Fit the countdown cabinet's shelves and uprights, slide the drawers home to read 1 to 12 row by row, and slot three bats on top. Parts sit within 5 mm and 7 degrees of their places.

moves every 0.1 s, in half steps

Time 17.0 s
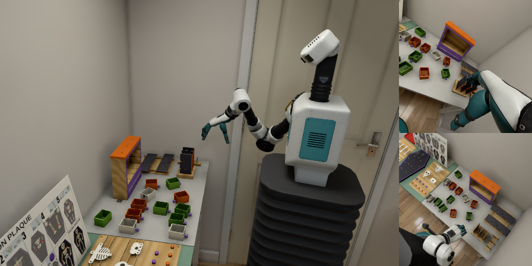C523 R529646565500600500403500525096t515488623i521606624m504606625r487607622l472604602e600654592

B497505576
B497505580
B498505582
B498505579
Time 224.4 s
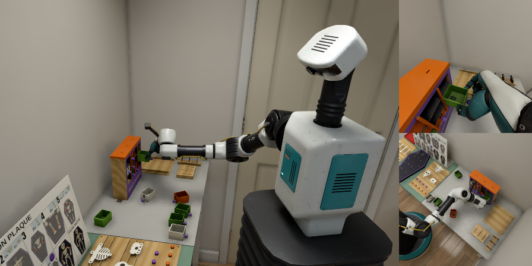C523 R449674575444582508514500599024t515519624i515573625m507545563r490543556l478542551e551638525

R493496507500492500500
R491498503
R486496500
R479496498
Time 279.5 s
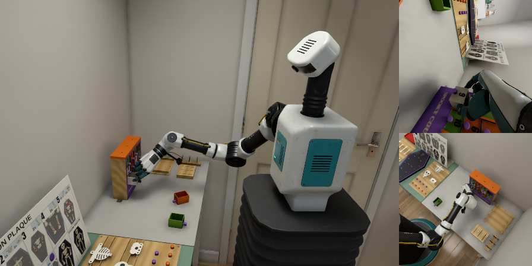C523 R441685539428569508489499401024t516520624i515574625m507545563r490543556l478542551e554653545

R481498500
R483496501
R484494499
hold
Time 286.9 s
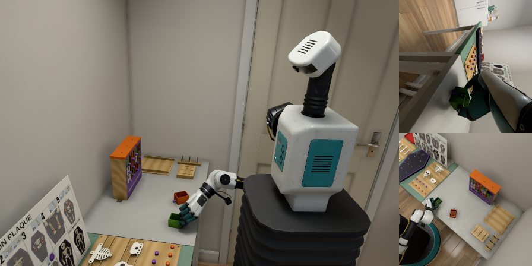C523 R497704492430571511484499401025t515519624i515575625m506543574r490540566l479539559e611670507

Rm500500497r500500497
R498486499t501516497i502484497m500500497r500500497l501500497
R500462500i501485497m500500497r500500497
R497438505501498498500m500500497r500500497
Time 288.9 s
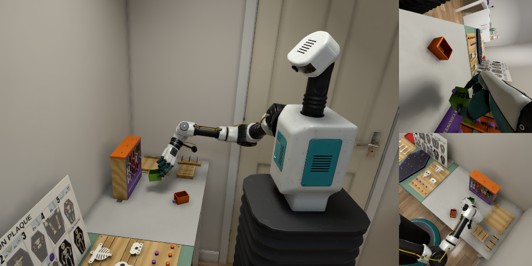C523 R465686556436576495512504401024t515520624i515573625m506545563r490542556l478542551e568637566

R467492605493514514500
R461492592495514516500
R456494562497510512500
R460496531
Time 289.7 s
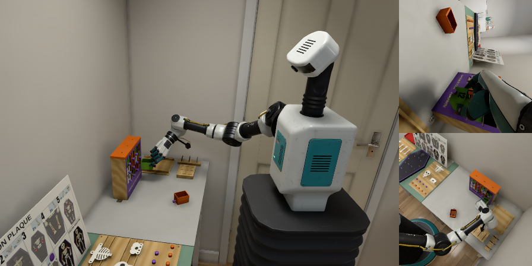C523 R453685576428570498503500400024t515520624i515573625m506545563r490542556l478542551e552635562

hold
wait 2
R502496497
hold
R507494497
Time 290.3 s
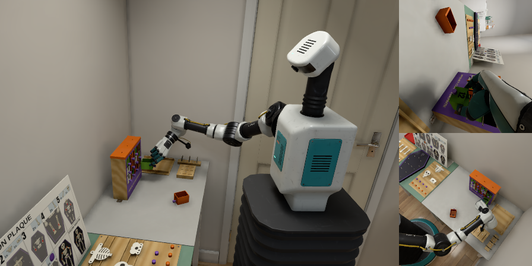C523 R453685576428570498502500400024t515520624i515573625m506545563r490542556l478542551e553635562

hold
hold
hold
R497496501500496500500
R492496502502494501500
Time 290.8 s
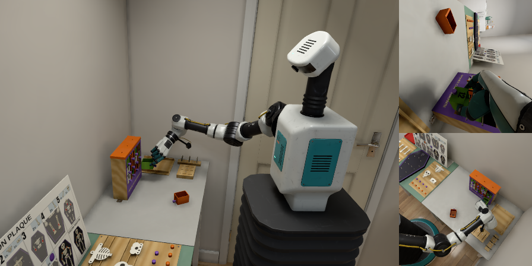C523 R454685576428570498503500400024t515520624i515573625m506545563r490542556l478542551e552635562

R488496499
R489496498
R494494501500500500500
R495494504
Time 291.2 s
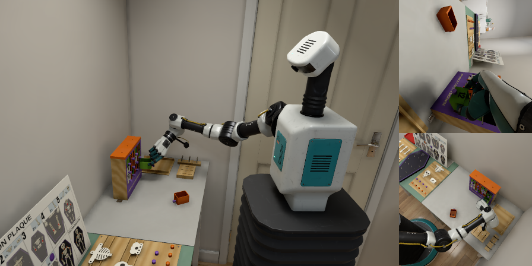C523 R451684577428569496505500400024t515520624i515573625m506545563r490542556l478542551e547634560

R499496502500504500500
R498496499500508500500
R499496494500514500500
R498494489500516500500
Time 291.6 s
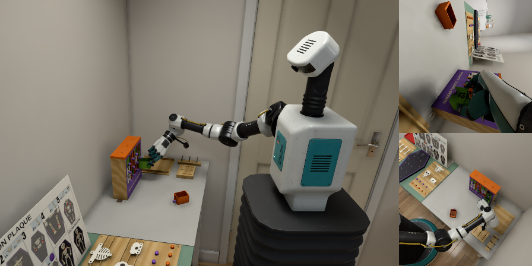C523 R450685577428569500500500400024t515520624i515573625m506545563r490542556l478542551e548635560

R497496486502516501500
R494496487502514501500t500516497r500501499
R491496492
R491494496
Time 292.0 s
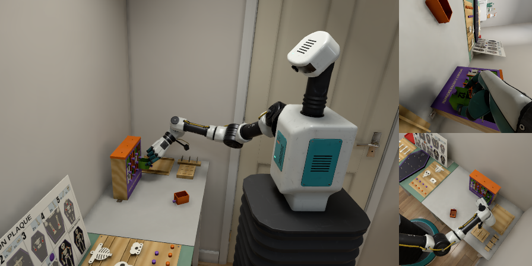C523 R449685576428569507491500400024t515520624i515573625m506545563r490543556l478542551e553637561

R486494500
R481498500
R478498500
R481496500
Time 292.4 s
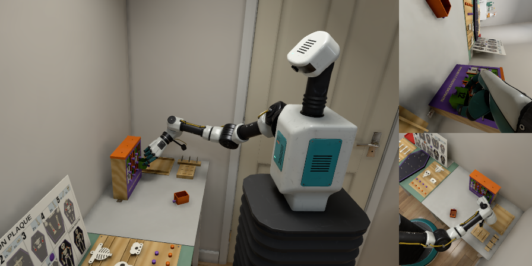C523 R445685576428569507491500400024t514520624i515573625m506545563r490543556l478542551e547637558

R484494499
R487494498
R491494499
hold
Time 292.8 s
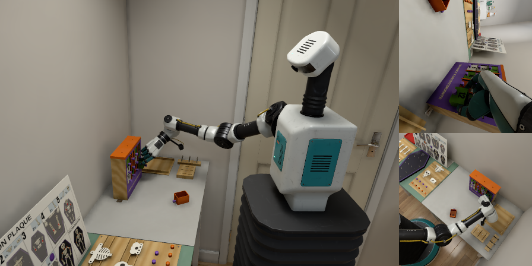C523 R441685576428569507491500400024t514520624i515573625m506545563r490543556l478542551e542635555

hold
hold
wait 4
Rt501508499i501492499
Rt501500500i500499500
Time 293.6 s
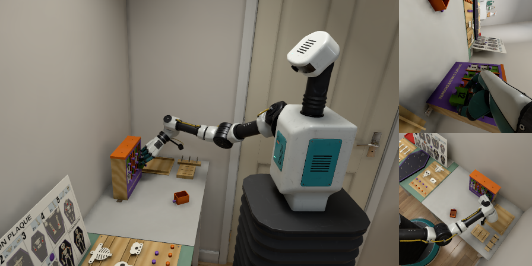C523 R441685576428569507491500400025t514520624i515574625m506545563r490543556l478542551e542635555

Rt500498500i500502500
Rt500496500i500504500
Rt500495500i500506500m500499503r500499502l500499501
Rt500495500m500500506r500497503l500500503
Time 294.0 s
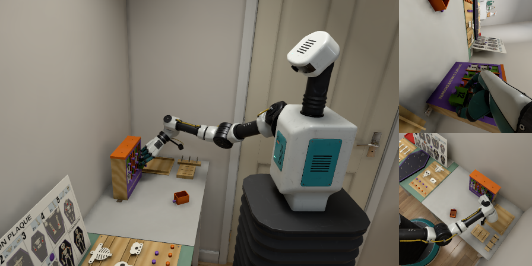C523 R441685576428569507491500400031t515515624i515579625m506544564r490542557l478541552e542635555

Rt500497500i500502500m500500507r500499505l500499503
Rt500499500m500500506r500499503l501498506
R512498496498500499500m500500505r500501505
R529504493m500499504r500499505l500500503
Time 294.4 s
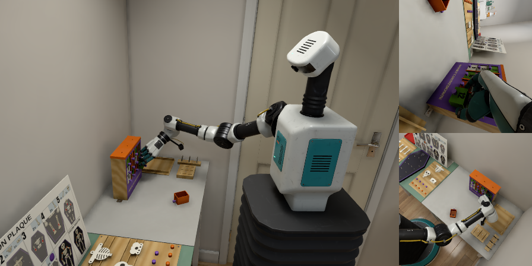C523 R442685576429570506491500400034t515513624i515580625m506544572r490541562l479539558e542635555

R542510484499498497500m500500503r500499505l500500502
R543514471499494497500
R531514461499492497500
R511514454500492500500
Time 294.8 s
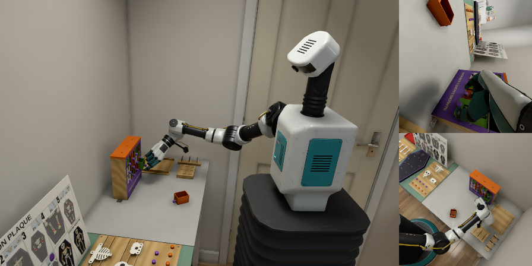C523 R449688571430571504495500400034t515513624i515580625m506544574r490540566l478539559e552639559

R488508463500492500500l501500501
R474502481
R466498497500498500500
R468498501
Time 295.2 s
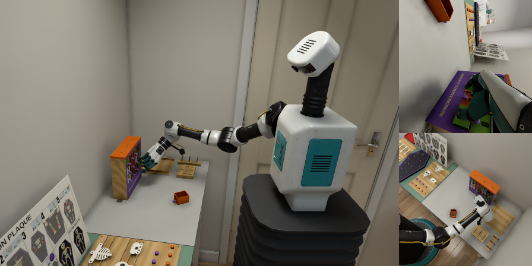C523 R444690568429571502497500400035t515512624i515580625m506544574r490540566l479539560e546640555

R477496499
Rt500502500
hold
Rt499502500
Rt499503500
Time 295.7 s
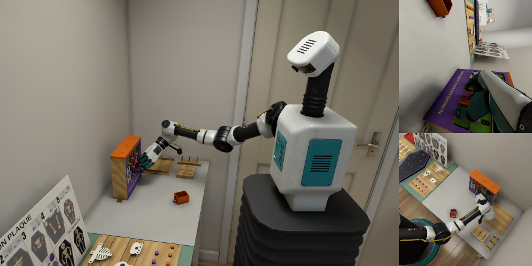C523 R442690568429571502497500400035t516512624i515580625m506544574r490540566l479539560e541638552

R505496496t498503500
R522496495
R543496490501502496500t499503500i500499500
R552494484500508481500t500507500i500494500m500500499r500500499l500500499
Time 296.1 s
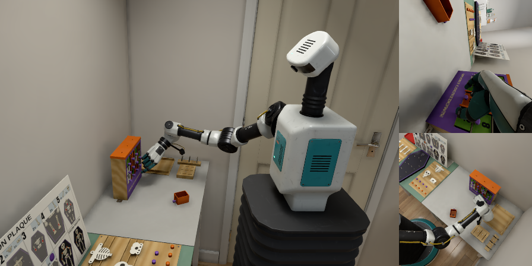C523 R446690567431572503496500400032t515514624i515580625m506544574r490540566l479539560e547640555

R545494475499512466500t500501500i500499500m500499500r500501500l500499500
R533494472499520454500i500501500m500499500r500501500
R523498469503524449500t500498500m500500501r500500501
R520496470506530447500
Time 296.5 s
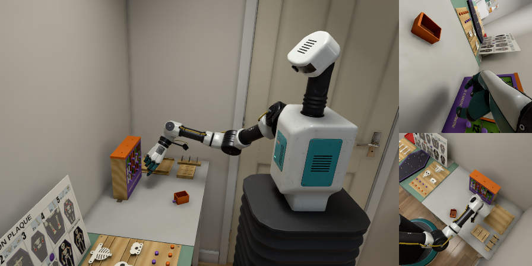C523 R454690563457590511483504402031t515515625i515579625m506543574r490540566l479538560e550643554

R521496468509536446500l500501500
R524498468512542446500
R525500466515544448500r500500499
R523502465519548453500
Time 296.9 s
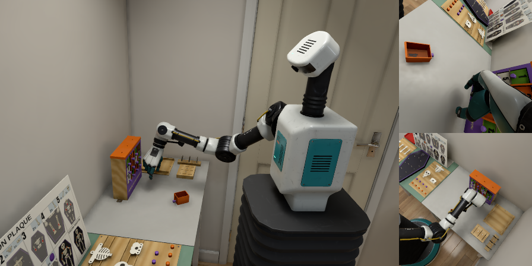C523 R460691557496596526461523411032t515515625i515579625m506544575r490540566l479539560e543647545

R523504465521550457500
R524504468525552462500
R525504469528554466500
R525504469532556470500
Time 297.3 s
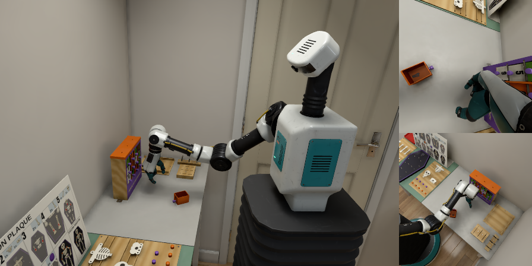C523 R465692552531587537442548435032t515515625i515579625m506544575r490540566l479539560e537651532

R525504469534556477500
R525504469537558481500
R527506470538556487500
R528506473540556490500
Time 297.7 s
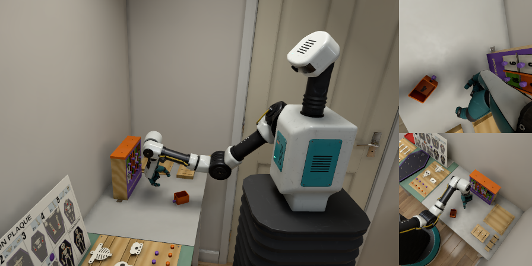C523 R471693547556573539430567475032t515515625i515579625m506544575r490540566l479539560e535654519

R528506473541556496500
R528504473542556502500
R528504473543554504500
R529504474544552510500
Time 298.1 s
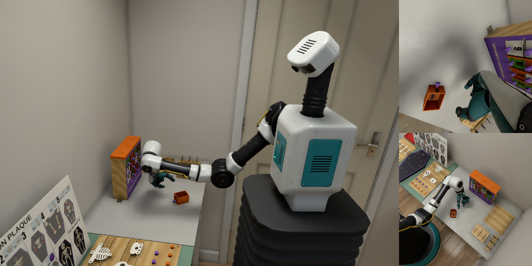C523 R477694542569564534428566521032t515515625i515579625m506544575r490540566l479539560e536657509

R528502475546552514500
R528502475546550518500
R528500475546548521500
R528500475546544525500
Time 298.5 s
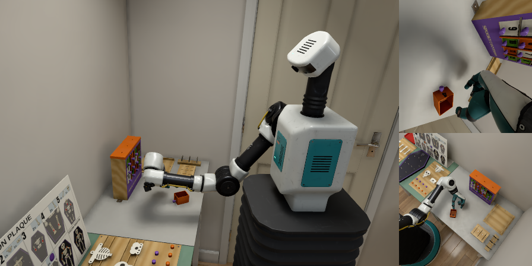C523 R482695537571563530435544562032t515515625i515579625m506544575r490540566l479539560e540661501

R529500474544544527500
R528500475543540529500
R527500477542536530500
R522500481534528525500
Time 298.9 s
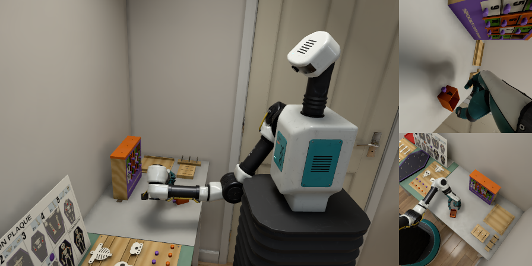C523 R487696533565569531449510586032t515515625i515579625m506544575r490540566l479539560e546664494

R516498487524520518500
R510498492512510510500
hold
R501496498
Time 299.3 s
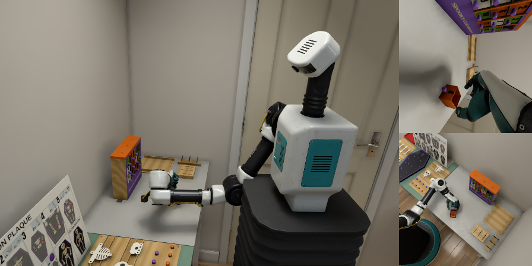C523 R489696531563571532455500589032t515515625i515579625m506544575r490540566l479539560e549665491

hold
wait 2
R501498498
R500498500
hold
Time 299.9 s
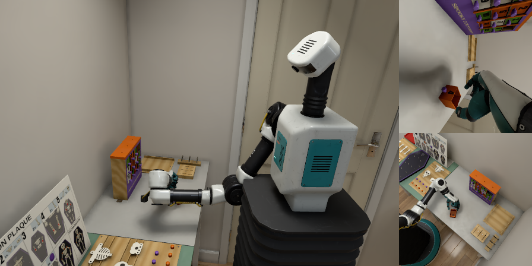C523 R488696532563571532455500589032t515515625i515579625m506544575r490540566l479539560e548665491

hold
hold
R501514498
R503530499
R503540499
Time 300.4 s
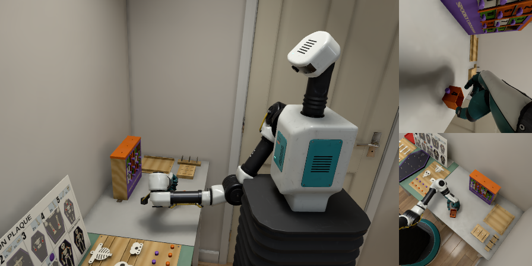C523 R488700532563571532455501589032t515515625i515579625m506544575r490540566l479539560e548665492

R503536499
R503522499
Rt500505500i500495500
R502498497
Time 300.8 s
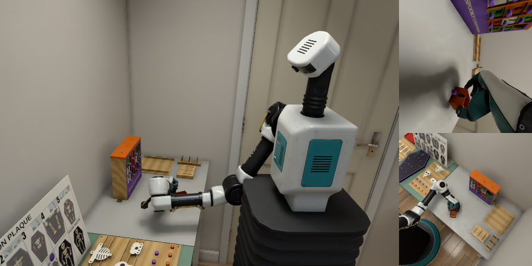C523 R488704532563571532455500589029t515516625i515577625m506544575r490540566l479539560e549665492

R502498497t500505500i500495500
Rt500504500i500495500
Rt501505499m500500499l500500499
Rt501510498i501489498m500500497r500500497l500500497
R501492498t501516497i502484497l501500497
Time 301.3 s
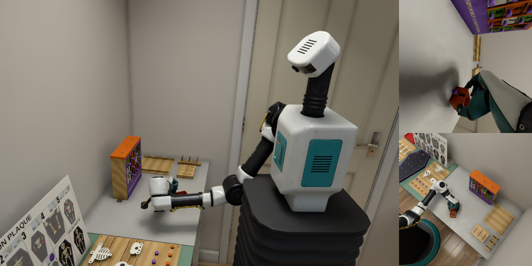C523 R488704532563571532455500589025t515519624i515575625m506544574r490540565l478539559e549665492

R501472498t501515497m500500497r500500497
R500448500t501516497i502484497m500500497r500500497l501501498
R495424504498498496500m500500497l500500498
R486414514489492491500t501516497m500500497r500500497l500500498
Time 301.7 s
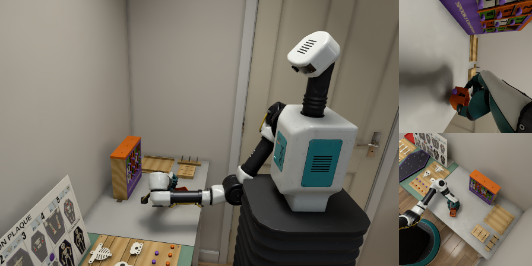C523 R488696532563571532454501589024t515520624i515573625m506544570r490540561l479540556e548665492

R465422535477478480500m500500497r500500497l500500498
R448440554464466471500
R434454567456456469500m500500497r500501497l500501498
R433460568455452470500
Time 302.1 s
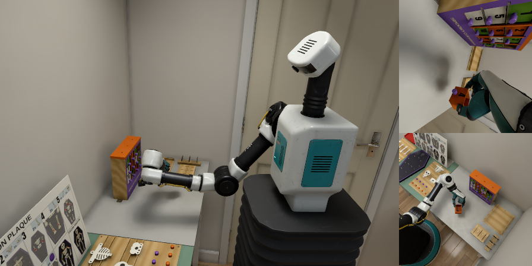C523 R479684541569566530440528575024t515520624i515573625m506544567r490540558l479540553e537659501

R439462563453448476500m500500497l500501498
R448462557453448481500
R457464551454446486500m500501498r499501499l500501499
R466468545456442490500
